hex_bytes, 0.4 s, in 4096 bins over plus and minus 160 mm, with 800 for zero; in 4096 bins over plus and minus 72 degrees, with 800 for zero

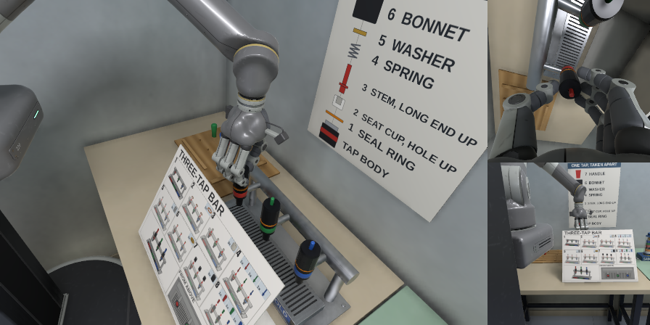R 25 485 545, -4 100 -5, -66 -7 -74, 37, tips 0 -29 175, 30 23 177, 0 31 178, -30 24 177. Camera 703, 4 65 76, 100 -6 0

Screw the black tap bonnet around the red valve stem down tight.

8128018058067A4CDDDAE8008287FF8007F38018007EE7FD8007EA802
